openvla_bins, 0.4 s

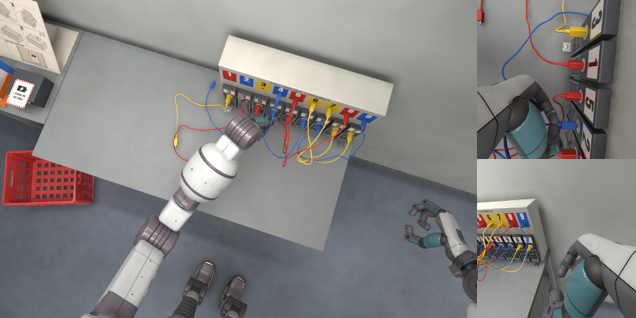R 505 183 1002, -56 -5 82, 38 -90 21, 13, tips 24 35 133, 26 82 135, 9 55 93. L 122 -131 1194, 79 -26 55, 51 -21 -83, 0, tips 23 -46 132, 29 -61 132, 9 -55 87. Base. Camera 1286, -1 -15 -99

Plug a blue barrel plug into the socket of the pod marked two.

128 128 128 128 128 128 28 128 128 128 128 128 128 128 128 128 130 119 129 128 128 128 0 128 128 128 128 129 128 128 128 125 128 128 128
